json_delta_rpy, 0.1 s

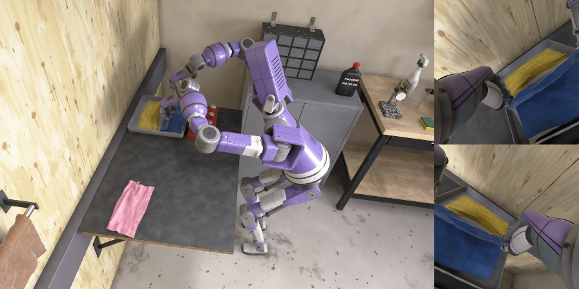R 605 -237 1011, 2 0 -100, 100 -3 2, 0, tips 15 38 125, 23 49 125, 4 48 126, -12 47 122. L 612 -38 1003, 1 1 -100, -100 3 -1, 0, tips 14 -38 125, 22 -49 125, 4 -51 126, -12 -47 122. Base. Camera 357 1168 1980, -1 -73 -69, -99 -8 9

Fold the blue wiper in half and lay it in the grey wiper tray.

{"right": {"position": {"x": 11.0, "y": 0.7, "z": 4.3}, "rotation": {"roll": 0.3, "pitch": -1.5, "yaw": 0.4}}, "left": {"position": {"x": 9.8, "y": -0.1, "z": 2.9}, "rotation": {"roll": 0.4, "pitch": -1.6, "yaw": 0.0}}}
